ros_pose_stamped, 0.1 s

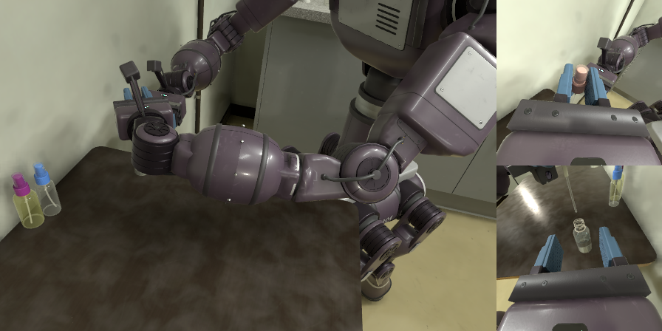R 657 -128 834, 69 70 -15, 71 -70 -2, 59. L 695 -90 933, -18 -98 -1, -98 18 0, 22. Camera 891 546 1294, -48 -62 -62, -84 54 11
right_pose: {position: {x: 0.6571, y: -0.1282, z: 0.8335}, orientation: {x: -0.701, y: -0.286, z: -0.600, w: 0.258}}
right_gripper: {position: 0.0586}
left_pose: {position: {x: 0.6947, y: -0.0895, z: 0.9327}, orientation: {x: 0.458, y: -0.545, z: 0.450, w: 0.539}}
left_gripper: {position: 0.0219}

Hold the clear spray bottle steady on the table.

right_pose: {position: {x: 0.6668, y: -0.1190, z: 0.8175}, orientation: {x: -0.701, y: -0.286, z: -0.600, w: 0.258}}
right_gripper: {position: 0.0556}
left_pose: {position: {x: 0.6950, y: -0.0886, z: 0.9267}, orientation: {x: 0.458, y: -0.545, z: 0.450, w: 0.540}}
left_gripper: {position: 0.0121}
